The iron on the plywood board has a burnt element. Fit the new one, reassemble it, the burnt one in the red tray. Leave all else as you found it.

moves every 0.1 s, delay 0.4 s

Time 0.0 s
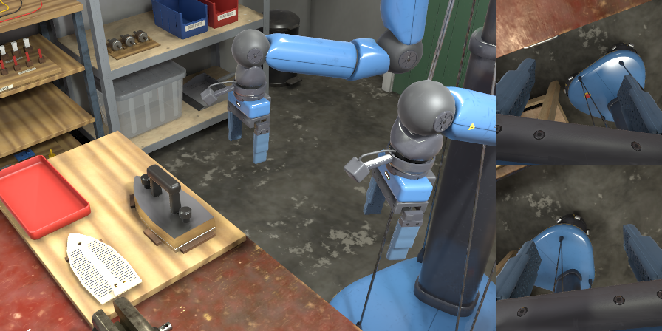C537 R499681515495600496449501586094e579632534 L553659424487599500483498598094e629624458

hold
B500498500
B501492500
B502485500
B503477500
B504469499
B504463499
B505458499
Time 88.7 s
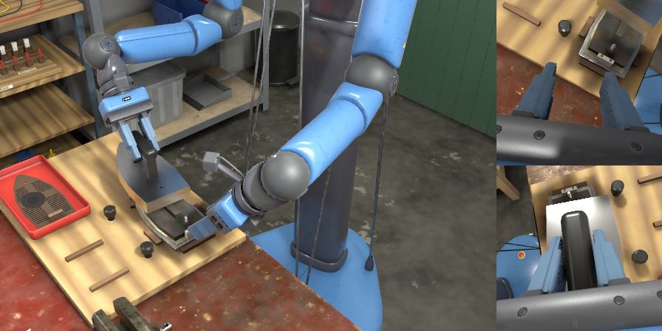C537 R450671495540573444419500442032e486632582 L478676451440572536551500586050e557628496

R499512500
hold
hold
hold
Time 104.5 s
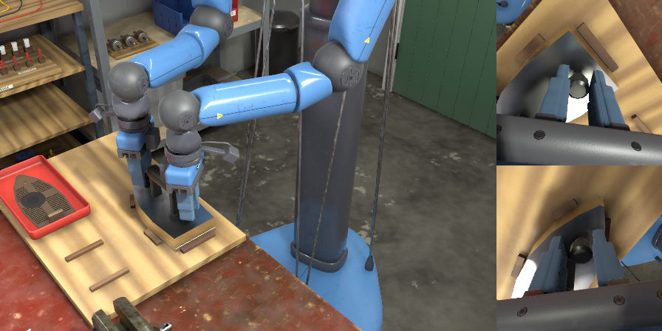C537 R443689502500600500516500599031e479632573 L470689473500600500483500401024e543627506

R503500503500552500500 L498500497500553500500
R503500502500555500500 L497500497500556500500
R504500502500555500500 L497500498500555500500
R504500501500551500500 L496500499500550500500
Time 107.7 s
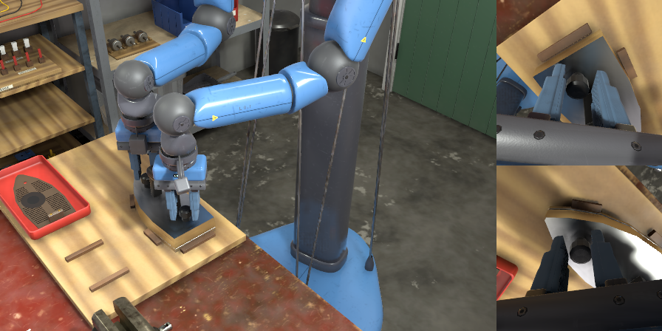C537 R445689504500600500600500501031e481632575 L468690471500600500400500500032e540626504

R497499497500445500500 L502499503500445500500
R498499496500449500500 L502500503500449500500
R499500497500458500484 L501500503500457500483
R500500499500476500500 L501500502500476500500
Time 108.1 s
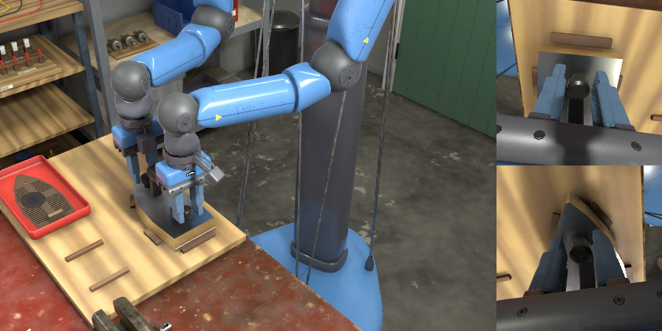C537 R443690503500600500575500566031e480632574 L469690472500600500424500435032e542626505

R500500500499497500500 L501500500500498500500
R501500501499518500500 L500500499500518500500
R501500503500534500500 L499500498500533500500
R502500503500545500500 L498500497500545500500
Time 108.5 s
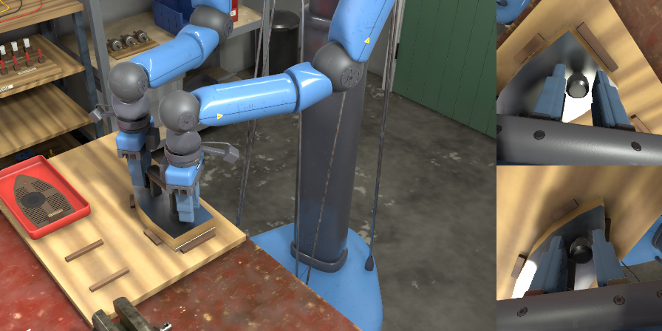C537 R443689502500600500516500599031e479632573 L470689473500600500484500401032e543627506

R503500503500553500500 L497500497500553500500
R503500502500555500500 L496500498500556500500
R504500502500554500500 L496500498500555500500
R504500501500551500500 L496500499500551500500
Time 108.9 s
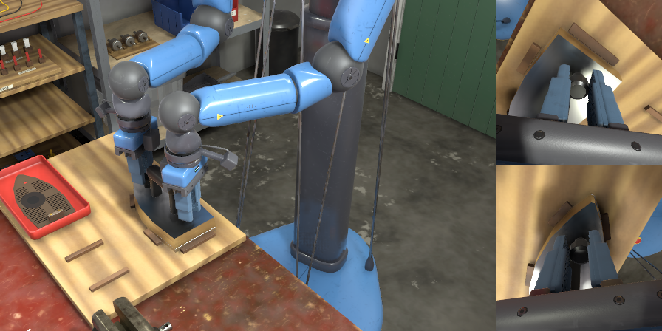C537 R443689503500600500548500588023e480632574 L470690473500600500452500412023e543627505

R503500500500543500500 L497500500500543500500
R502500500500526500500 L498500500500526500500
hold
hold
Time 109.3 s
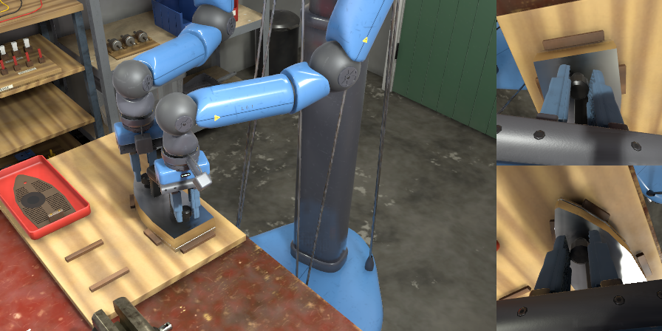C537 R444689504500600500597500525023e481632575 L468690472500600500403500476023e541626505

R500500499500500500500
R500500499500500500510 L500500501500500500510
R499500499500498500508 L500500501500498500509
R499500499500494500500 L501500501500494500500
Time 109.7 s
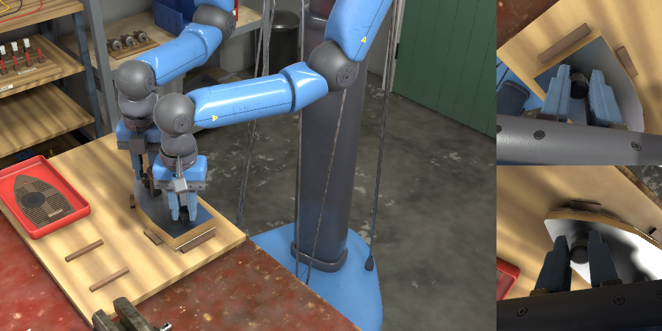C537 R445689504500600500600500493023e481632576 L467690471500600500400500507023e540626504

R498500499500481500500 L502500501500481500500
R497500500500466500500 L502499501500466500500
R497499500500455500500 L503499501500455500500
R497499498500448500500 L504500501500448500500
R497500497500445500500 L504500502500445500500
R497500497500445500500 L503499503500445500500
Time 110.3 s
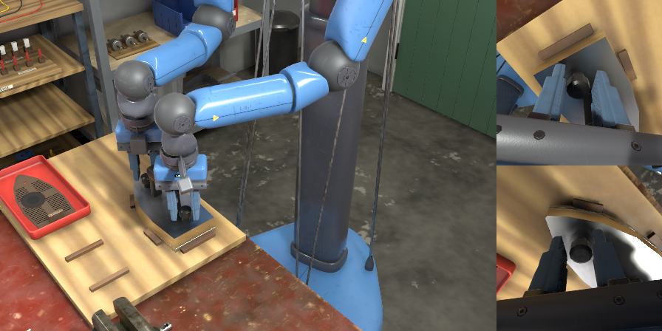C537 R445690504500600500600500507031e481632575 L468690472500600500400500494032e541626505

R498500497500449500500 L502500504500449500500
R499500497500457500484 L501500503500457500483
R500500499500476500500 L500500502500476500500
R500500500500498500500 L500500500500497500500
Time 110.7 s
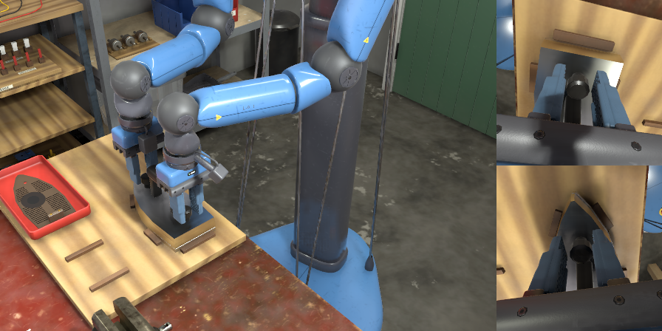C537 R443689503500600500568500573031e480632574 L469690472500600500432500427032e542626505

R500500502500518500500 L500500498500518500500
R501500502500534500500 L499500498500534500500
R502500503500546500500 L499500497500545500500
R502500503500552500500 L498500497500553500500
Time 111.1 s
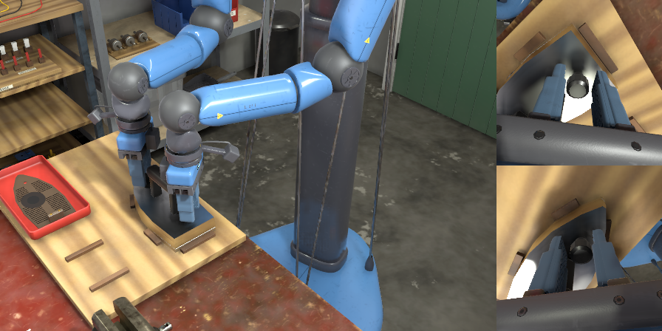C537 R443690502500600500514500599026e479632573 L470690474500600500485500401026e543627506

R503500502500555500500 L497500497500556500500
R504500502500555500500 L497500498500555500500
R504500501500551500500 L496500499500551500500
R503500500500543500510 L497500499500543500510
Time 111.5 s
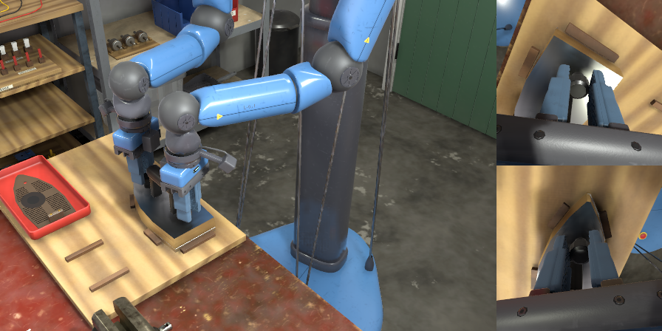C537 R443690503500600500557500582024e480632574 L469690473500600500444500417023e542626505

R501499500500524500508 L498500500500524500508
R500499500500503500500 L500500500500503500500
R498499499500482500500 L502500500500482500500
R497500500500466500500 L503500500500466500500
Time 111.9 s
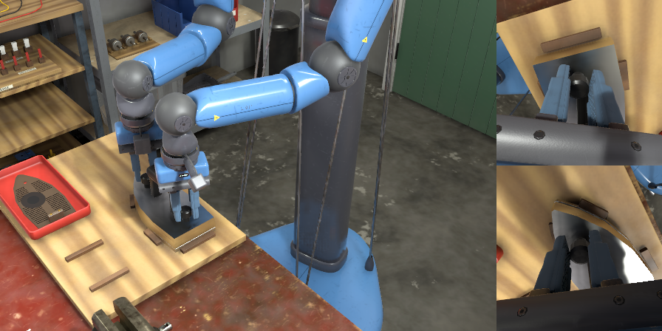C537 R445690504500600500599500516024e481632575 L468690472500600500401500485023e541626505

R497500500500455500500 L503499501500454500500
R497500499500448500500 L504499502500447500500
R497500497500445500500 L503499503500445500500
R497500497500445500500 L502500503500446500500
